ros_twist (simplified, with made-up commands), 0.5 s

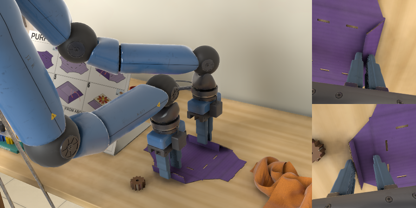R 427 14 22, 5 3 -100, 83 55 6, 36. L 558 100 27, -4 -4 -100, 83 55 -6, 11. Base. Camera 131 -884 710, 25 84 -47, 94 -32 -7

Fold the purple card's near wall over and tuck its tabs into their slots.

right_twist: {linear: {x: -0.001, y: -0.001, z: -0.012}, angular: {x: 0.02, y: -0.02, z: 0.00}}
right_gripper: {position: 0.036}
left_twist: {linear: {x: 0.000, y: 0.000, z: 0.000}, angular: {x: 0.00, y: 0.00, z: 0.00}}
left_gripper: {position: 0.008}
cmd_vel: {linear: {x: 0.000, y: 0.000}, angular: {z: 0.000}}
